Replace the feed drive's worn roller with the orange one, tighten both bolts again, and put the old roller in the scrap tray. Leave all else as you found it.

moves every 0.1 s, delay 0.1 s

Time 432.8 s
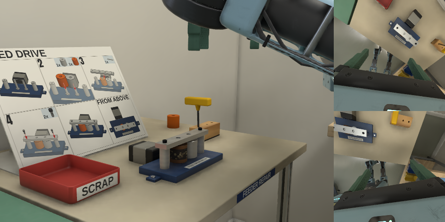C511 R550505493500600499521501598110e617456532 L512505434501600499522500598110e510481364

hold
R500497500 L500497500
R501490500e503489497 L501490500e499498504
R501481500500500501500e505479496 L501481500500500501500e500491504
R501475499e505473495 L501474500e503480502
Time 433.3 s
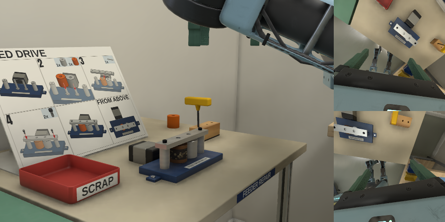C511 R551502493500600499521501598110e618455531 L512502434501600500522500598110e510481364

R501472499e504473495 L501471499e506475501
R500474500e503474495 L501474500e505476501
R500478500e502475496 L500478500e505479500
R500481500e502476497 L499481500e504480499
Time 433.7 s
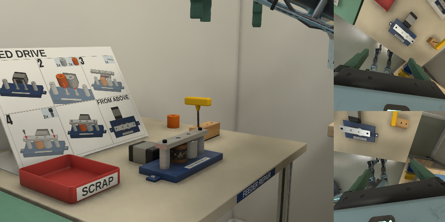C511 R551491493499600499521501598110e620443529 L513490434500600499522501598110e512471365

R499483500e501476498 L499484500e504482499
R498491501e498480499 L498492501e502488498
R498499501500500499500 L498500501500500499500
hold
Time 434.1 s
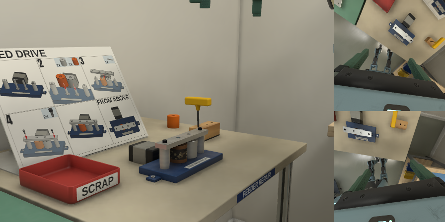C511 R551485493499600499522501598110e620433528 L512485434500600500522500598110e513464365

hold
hold
hold
B500501497
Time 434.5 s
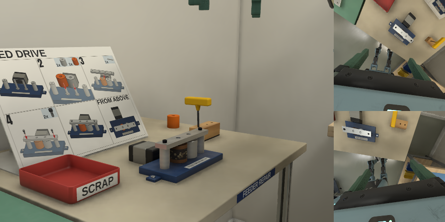C511 R550486493500600499521501598110e619433528 L512485434501600499522500598110e513464365

B501503485
B503506468
B505509451
B506512440
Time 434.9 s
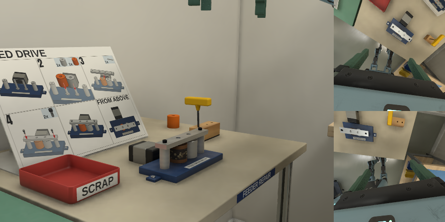C511 R555486496500600499528501596110e624433527 L513485439501600499528500596110e511464368

B506513434
B506513435
B506512440
B505510451
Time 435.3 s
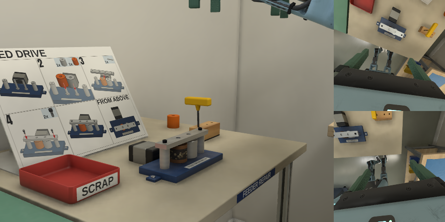C511 R569486501500600499545501589110e643433519 L517485454501600499546500589110e501464385

B503507466
B501503484
hold
hold
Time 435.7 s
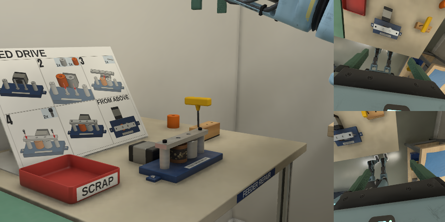C511 R575486503500600499553501585110e652433513 L519485460501600499553500585110e497464394

hold
hold
hold
hold
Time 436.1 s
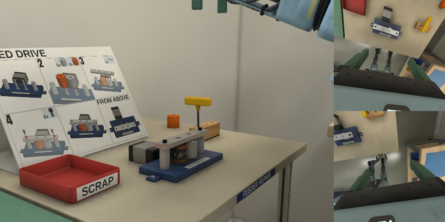C511 R575486503500600499553501585110e652433513 L520485460501600499553500585110e498464394

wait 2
R501500501
R502499504500502501500
R504499507499503502500
R505499509499504503500
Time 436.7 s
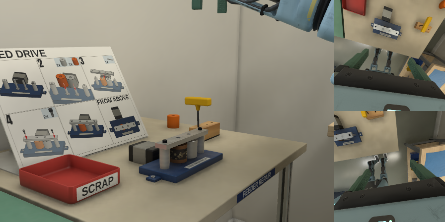C511 R576486504499600499554501584110e653433513 L519485460501600499553500585110e498464394

R507499512499506503500e513506501
R509499515498507503500e516508500
R510500516498507504500e518512502
R511501518497508505500e520516504
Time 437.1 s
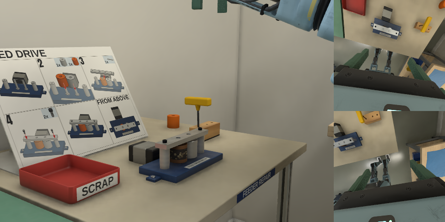C511 R579485509495600497560506580110e659437514 L520485460501600499553500585110e498464394

R513502520496509506500e522518505
R514504521496510506500e522521506
R513507520495510505500e521524507
R513510519494509505500e520527508
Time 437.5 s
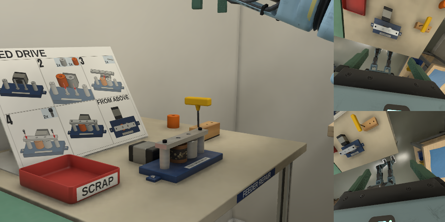C511 R584486517486599493569515571110e668445516 L520485460501600499553500585110e498464394

R512512519494509506500e519530508
R510515518493509506500e517533509
R507518515492507505500
R503520513491506505500
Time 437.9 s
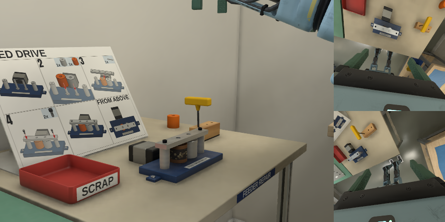C511 R589492525476596485576528559110e676458520 L520485460501600499553500585110e498464394

R499523510491505505500e505539514
R495524507491504504500e499541516
R490525503492502503500e493538516
R485526499492500502500e489537516
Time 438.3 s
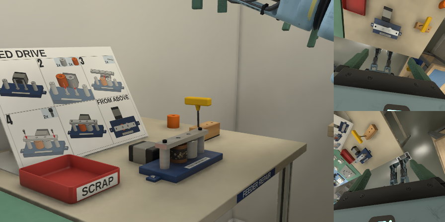C511 R589501529468591475578541548110e678474526 L520485460501600499553500585110e498464394

R480524495492498502500e484535517
R477522492493497501500e477531518
R474521489495495500500e472529518
R471520486497494499500e469524517
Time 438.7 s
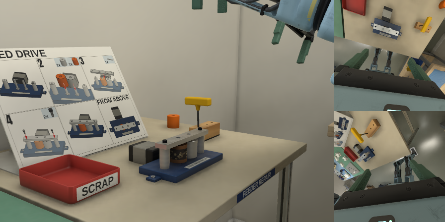C511 R581511527466587464576548544110e671489533 L520485460501600499553500585110e498464394

R469516483498494499500e466516515
R469513480500493498500e463510514
R470512479501492497500e461507513
R471510478503492496500e460501511
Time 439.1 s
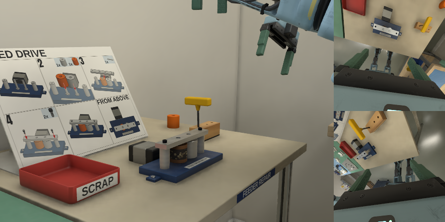C511 R568519519472586458572548550110e656497540 L520485460501600499553500585110e498464394

R473508479505492496500e460496508
R475507479506492496500e462492506
R477506481507492496500e464488504
R480505483509493496500e465485502
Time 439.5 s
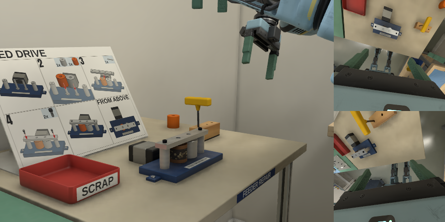C511 R556522510483590461568540562110e639496543 L520485460501600499553500585110e498464394

R483502485510494496500e468482500
R485503487510495496500e472482499
R487503490510495497500e474481497
R489502492510496497500e477481496
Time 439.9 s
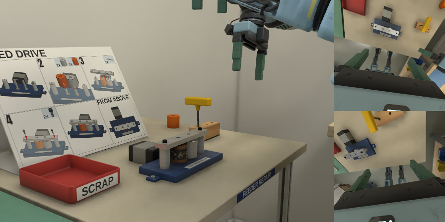C511 R549524503492596473563526573110e625489543 L520485460501600499553500585110e498464394

R491500494510497497500e479481495
R492501496510497497500e482482495
R493501498509498498500e484482494
R495499499508498499500e488484495
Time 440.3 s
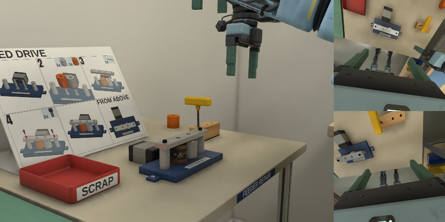C511 R545525501497599487560512579110e615481541 L520485460501600499553500585110e498464394

R496499500507499499500e491487495
R497500500505499499500e491490495
R498499500504499499500
R499501500
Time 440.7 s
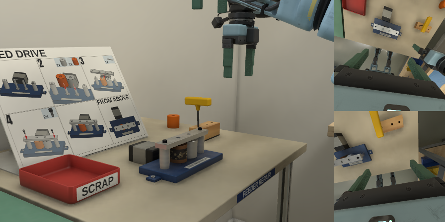C511 R542525500499600498558502581110e611475539 L520485460501600499553500585110e498464394

R499499500501500500500
hold
hold
R489509509 L492507488500494500460e492495483
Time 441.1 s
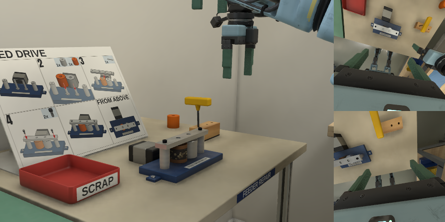C511 R542525500500600500558500581110e610474539 L520485460501600499553500585110e498464394

R476518518 L484513476500488500460e485490464
R466524524 L478516468500484500460e484487454
R462526527 L477517466500483500460e488484451
R461528529 L477518465500482499500e489490452
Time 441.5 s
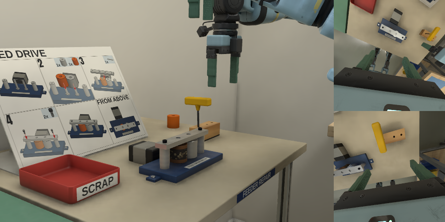C511 R531532508500600500558500581110e605477538 L513491449500600499537501593069e493460382

R461528529 L478518466500482499500e489500456
R460528529 L477518466500482500500
R460529529 L477518466501482500500
R461527531e468516483 L477518465501482500500
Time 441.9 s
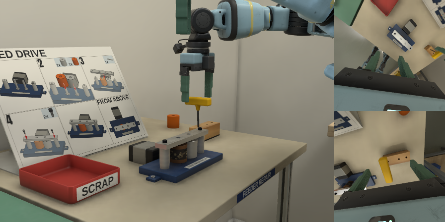C511 R515545520501600500558500581110e593484534 L503498435501600500511500599050e489460363

R464526534501500501460e467515480 L477518465500483500500
R471521541502500503460e475514483 L477517466499483500500
R480516548504500506460e485514490 L477518466499483500500
R491508552506501508472e498508499 L478518466500482500500
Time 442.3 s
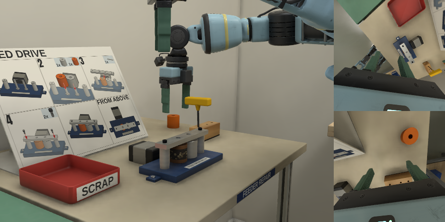C511 R501555536498600501558500582083e579491526 L493506420501600500485500599050e486465346

R499501550506501509500e508502506 L478518466500482500500
R503498541506500508500 L478518465500483500500
R503498529504500505500 L477518465500483500500
R501498515502500503500 L477518466500482500500
